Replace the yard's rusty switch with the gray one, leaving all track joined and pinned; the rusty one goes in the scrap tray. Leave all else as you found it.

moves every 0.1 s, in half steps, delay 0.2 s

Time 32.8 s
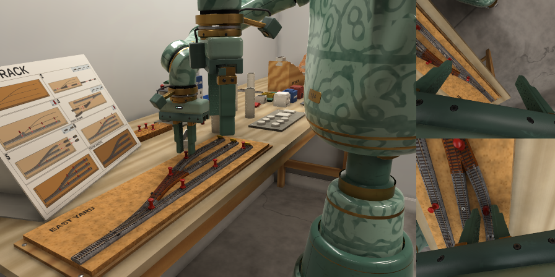C518 R484573445499600500408499539021e508500512 L504536380500600499511499401110e538468317

R501504501500500500479
hold
hold
hold
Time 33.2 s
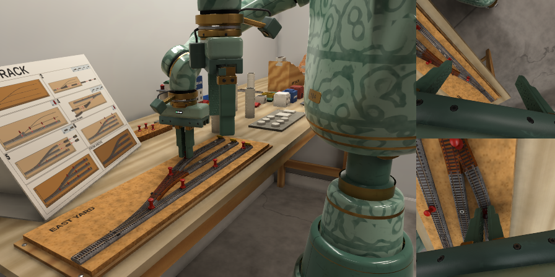C518 R484575445499600500408499539009e508502511 L504536380500600499511499401110e538468317

R500498500
R500490500
R501478501
R501458501
R498442504501504501500
R489440521501518501500
R478446541501534499500
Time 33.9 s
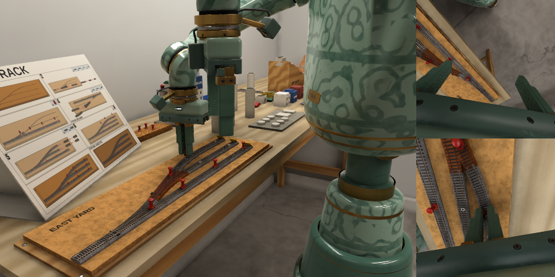C518 R484571445499600500408499539009e507500512 L504536380500600499511499401110e538468317

R466460561500548497500e511488547
R458476573500558500500
R457490580500564500500
R457496580500566500500
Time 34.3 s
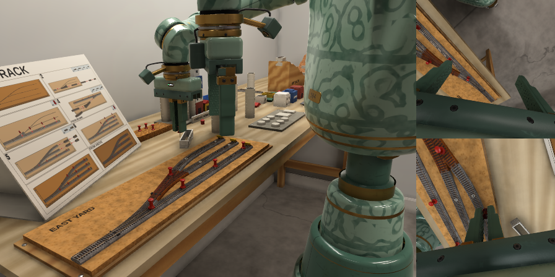C518 R479559453499600500420499560009e507494520 L504536380500600499511499401110e538468317

R454498580500566500500
R452500581500566500500
R454500583501566501500
R455500581501566501500
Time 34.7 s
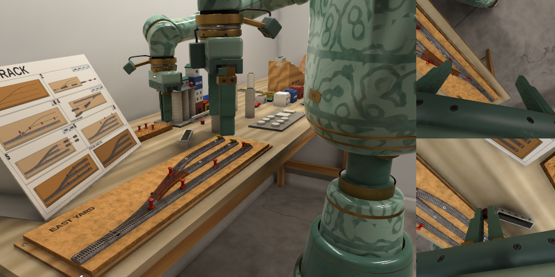C518 R469558471499600500459500591009e512494530 L504536380500600499511499401110e539468317

R455502579500564500500
R457506577501562499500
R460512572503558500500
R463520563501552501500
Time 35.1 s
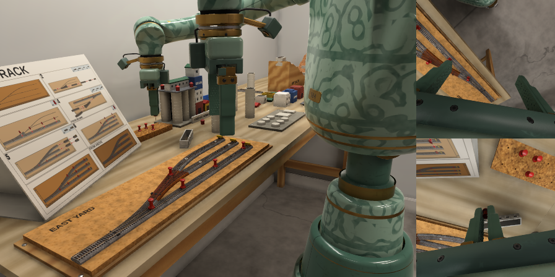C518 R459558489499600500509500600009e515494536 L504536380500600499511499401110e539468317

R472532550501542501500
R480540537501530501500
R488540519501516501500
R495536507501506501500
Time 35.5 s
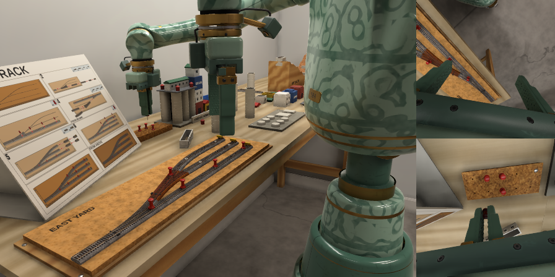C518 R452563504500600501547499588009e516496535 L504536380500600499511499401110e538468317

R499520501
hold
R503500500500500500500
hold
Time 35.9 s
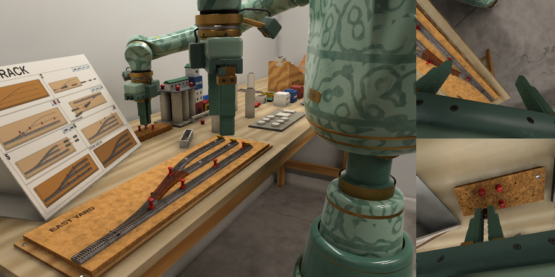C518 R450570507499600502554499584009e516499533 L504536380500600499511499401110e538468317

hold
R500502500
R500508500
R501510499
R501510499
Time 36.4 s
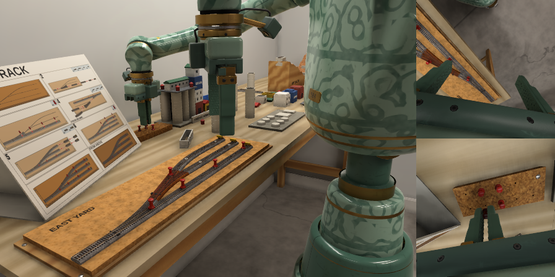C518 R450570507499600502554499584009e516500533 L504536380500600499511499401110e538468317

R500508500
R500508500499500501500
R500510500
R501510499
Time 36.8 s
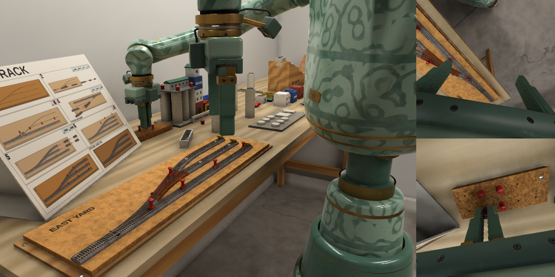C518 R450573507499600502554499584009e516501532 L504536380500600499511499401110e538468317

R501508499
R501508501
R501506501
hold
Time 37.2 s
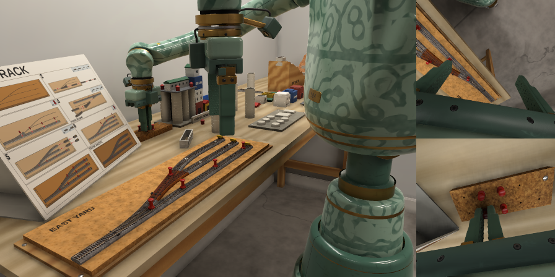C518 R450575506499600501554500584009e516502531 L504536380500600499511499401110e538468317

hold
R501500499500500500512
hold
hold
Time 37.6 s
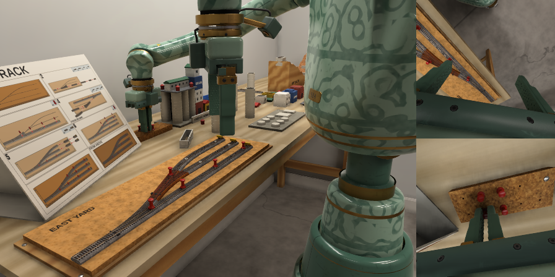C518 R450576507499600501554500584009e516502531 L504536380500600499511499401110e538468317

hold
R501484499
R503456497500498500500
R518440487500486500500
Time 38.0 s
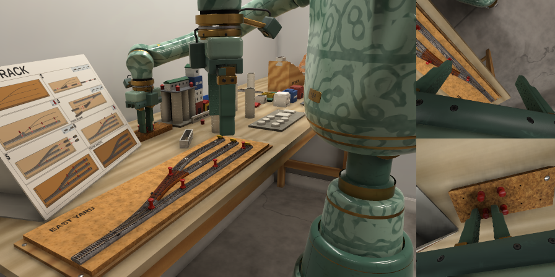C518 R450576506499600501554500584021e516502531 L504536380500600499511499401110e538468317

R541440468500466500500
R562456449500446500500
R574476438499434499500e513496523
R577490430500430497510
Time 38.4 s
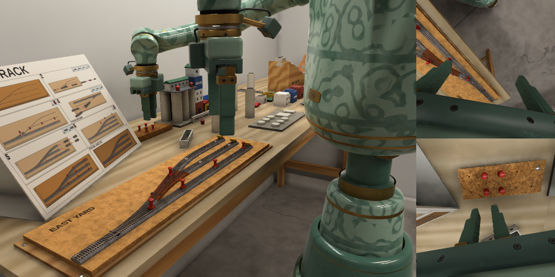C518 R456564501498600501538500593021e518497537 L504536380500600499511499401110e538468317

R573498423500428497500
R566500418499426499500
R556500413499426499500
R545500407500428500500
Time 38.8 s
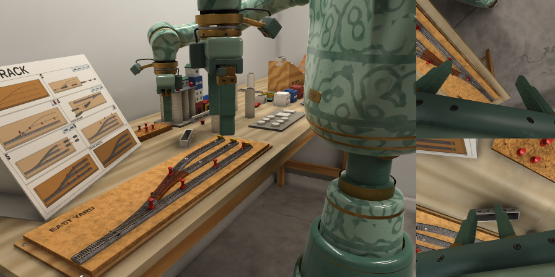C518 R472562485499600501485499599031e519496540 L504536380500600499511499401110e538468317

R536500403500428500500
R529502401500430500500
R521506405500434500500
R517516414500442500500
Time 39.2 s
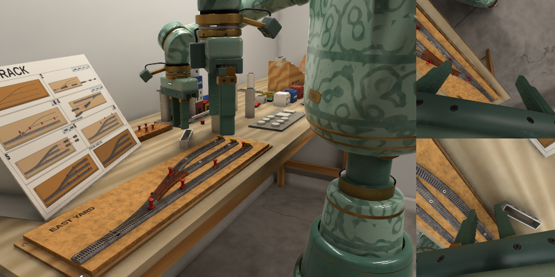C518 R481562464498600501434499576031e513496531 L504536380500600499511499401110e538468317

R513530431499452499500
R509538454499468499500
R505542476500484500500
R503532492
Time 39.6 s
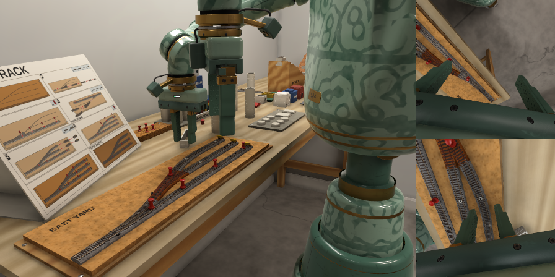C518 R484568446499600501409499541031e507498513 L504536380500600499511499401110e538468317

R501514499499500501500
hold
R500498500
hold
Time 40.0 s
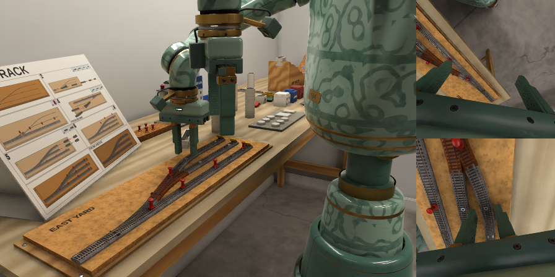C518 R484573445499600501408499539031e508501511 L504536380500600499511499401110e538468317

R500504500
R501516501
R501520501
R500516500
R500510500
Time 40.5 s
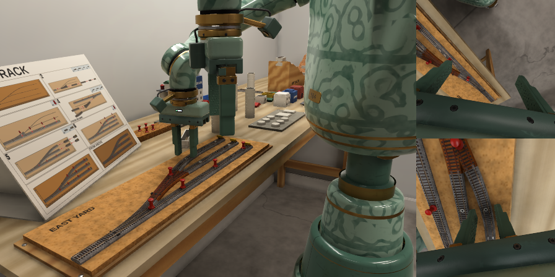C518 R484574445499600500408498539031e508501511 L504536380500600499511499401110e538468317

hold
R500502500
R500500500500500500469
hold
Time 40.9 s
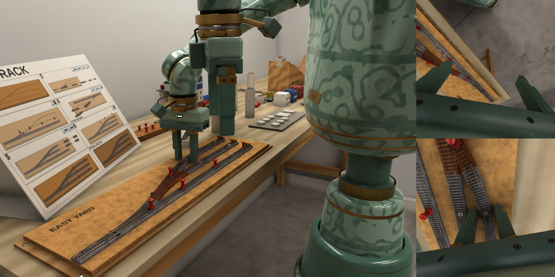C518 R484577445499600501408498539031e509503511 L504536380500600499511499401110e538468317

hold
hold
R501500501
R505500509
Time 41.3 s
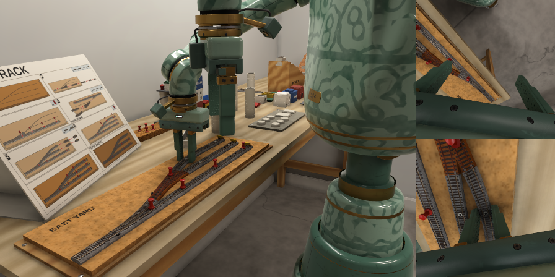C518 R484577445499600501408499539022e509503510 L504536380500600499511499401110e538468317

R508498517
R510498523
R512500522
R509500513
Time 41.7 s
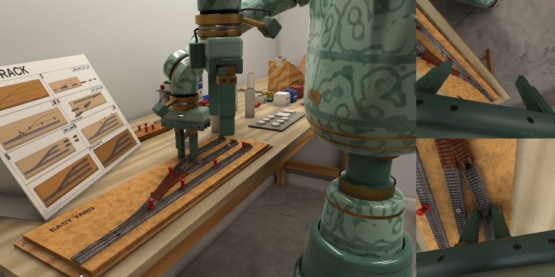C518 R485577447498600500408498539022e509503513 L504536380500600499511499401110e538468317

hold
hold
hold
R500500500500500500510
R501500499500500500509
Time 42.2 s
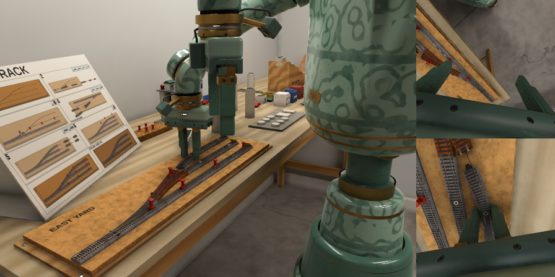C518 R486577450499600501408499539022e510503516 L504536380500600499511499401110e538468317

R503498500
hold
R500486500
R500464500e497490508
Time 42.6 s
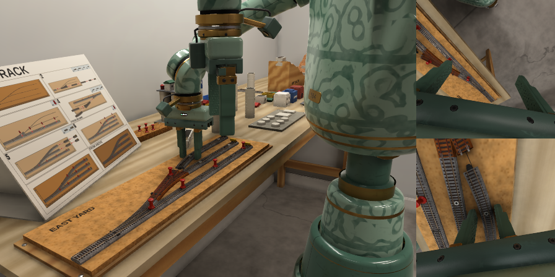C518 R486577450499600501408499539031e510503516 L504536380500600499511499401110e538468317

R508450490500504500500e494484505
R521448475500512500500
R529466463500520500500
R530500459500522500500
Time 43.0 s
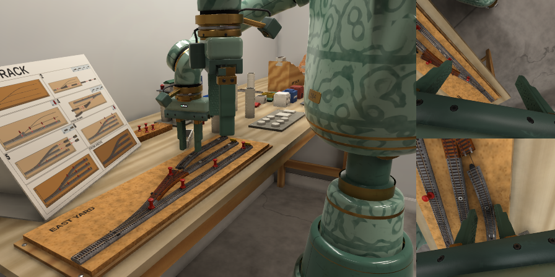C518 R487571449499600500408499540031e509500517 L504536380500600499511499401110e538468317

R527524467500518500500
R515534484e504512483
R504526496e499500493
R501510499e499498499
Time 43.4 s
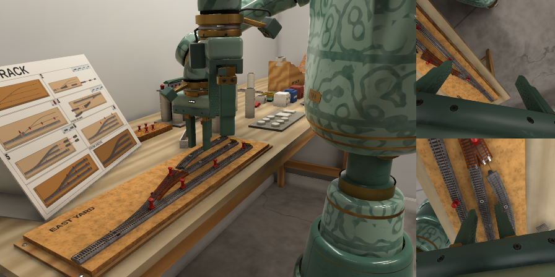C518 R493569441498600500415499553031e508502511 L504536380500600499511499401110e538468317

R500502500
hold
hold
R501510501
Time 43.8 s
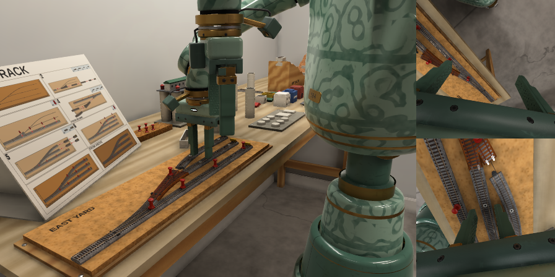C518 R494573440498600500416498554031e508502510 L504536380500600499511499401110e538468317

R501520501
R500520500499500499500
R500514500
R500508500
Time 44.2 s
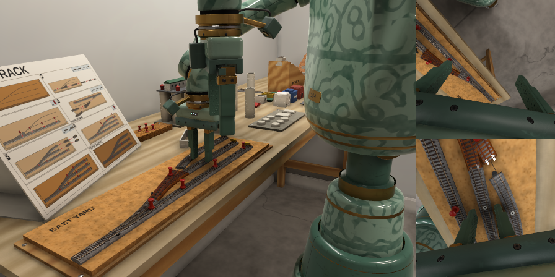C518 R494575440499600500416499554031e509503509 L504536380500600499511499401110e538468317

hold
hold
R500500500500500500470
hold
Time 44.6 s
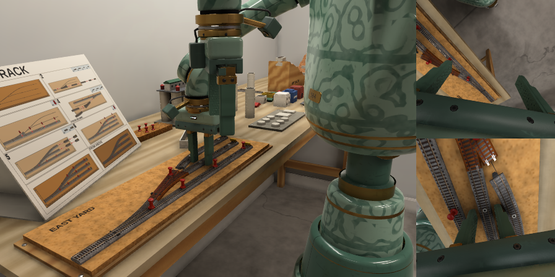C518 R493577440499600500416499554031e509505509 L504536380500600499511499401110e538468317

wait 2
R501500501
R507500507
R512500516
R515500522
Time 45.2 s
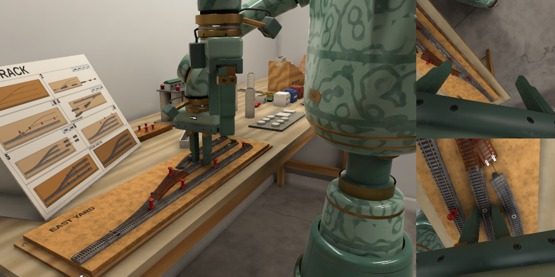C518 R493577440499600500416499554022e509505509 L504536380500600499511499401110e538468317

R513500520
R508500512
hold
R501500501
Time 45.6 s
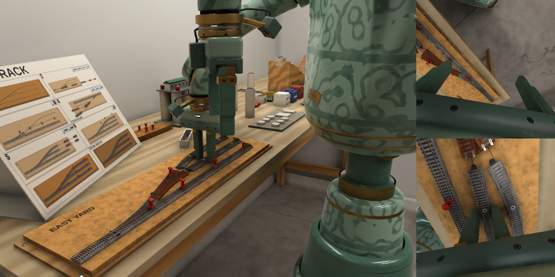C518 R496577444499600500416499554022e510505513 L504536380500600499511499401110e538468317

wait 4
R501500501
hold
hold
R500500500501502501510
R500500500501502501509
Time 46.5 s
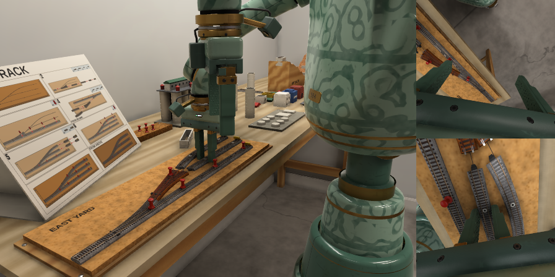C518 R496577445499600500416500554022e510505514 L504536380500600499511499401110e538468317

R501494501500500500500
R503470503
R509446510
R527442532
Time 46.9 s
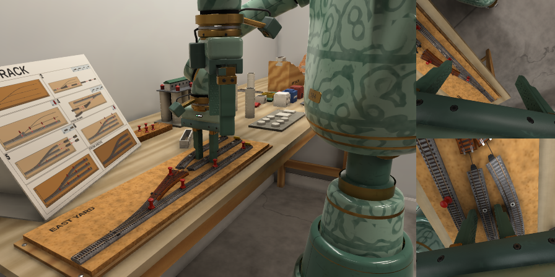C518 R496577445499600500416499554031e510504514 L504536380500600499511499401110e538468317

R546452556
R560472572
R563488578
R554496565
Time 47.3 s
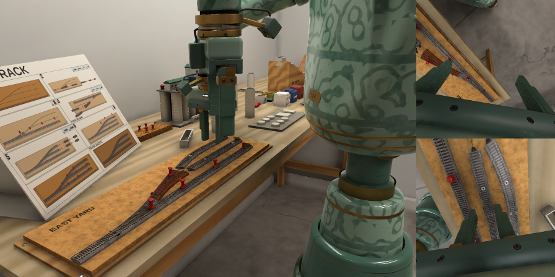C518 R502566452498600500416499554031e510498523 L504536380500600499511499401110e538468317

R539500546 L500502503500498500460
R522500524 L488514519500484500460
R507500507 L474526537500466500460
L463538555500452500460
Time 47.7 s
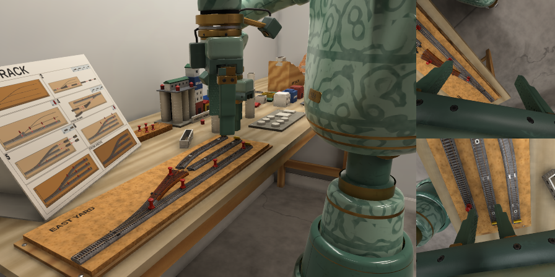C518 R513564465499600499416499554031e517496537 L504536380500600499512499401092e538468317

L456544567500442500468
L454548571500438500500
L454550571501438501500
L454548571500440503500
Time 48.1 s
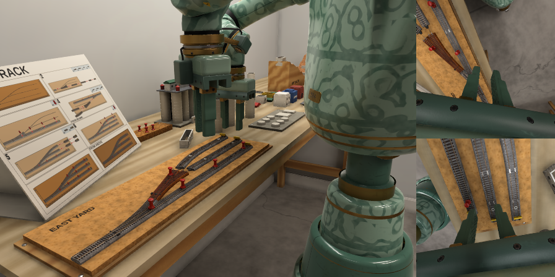C518 R514564466499600500416499554031e517496538 L497544391501600499545499411020e529475328

L456548570500440503500
L459546565501444501500e481552571
L463546558501448501500
L469546550500456503500
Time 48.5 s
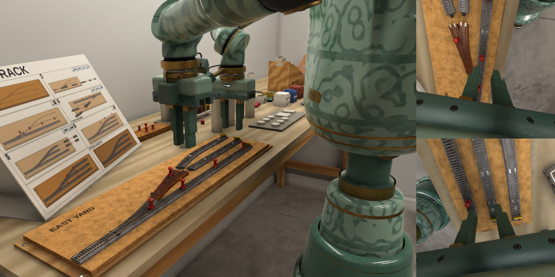C518 R514564466499600500416499554031e517496538 L486556409501600499583499445020e519488349

L473544541500464503500
L482540527500476503500
L489536515501486501500
L496520504
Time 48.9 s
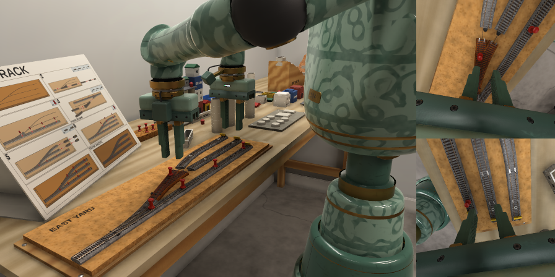C518 R514564466499600500416499554031e517496538 L480565419501600499596499471020e518494359

hold
hold
hold
L500510506
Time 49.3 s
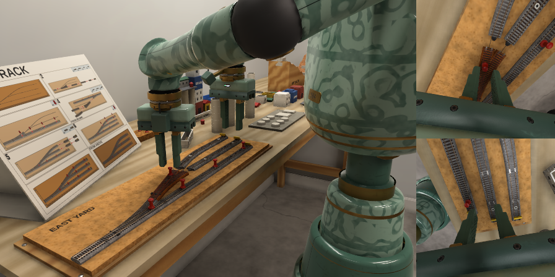C518 R514564466499600500416499554031e517496538 L478570421501600500597499477020e519497363

L499522511501500501500
L501522507
L501516501
L500508500
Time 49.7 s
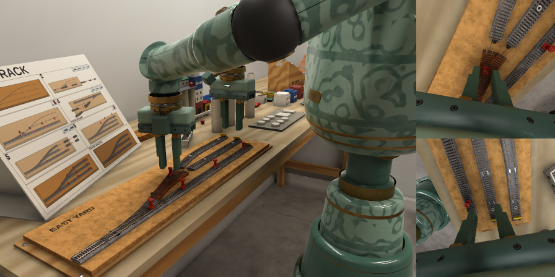C518 R514564466499600500416499554031e517496538 L478572422500600500597500477020e519499364

hold
L501500501
L503500500500500500480
hold
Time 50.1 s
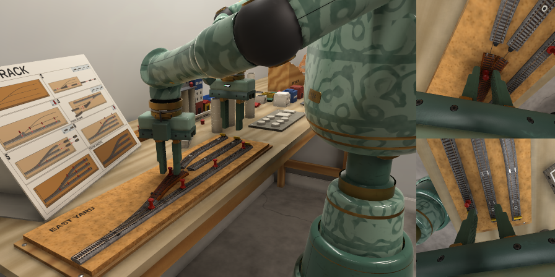C518 R514564466499600500416499554031e517496538 L478574422500600500597500477020e520500365

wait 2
L500498500
L500488500
L500476500
L500458500
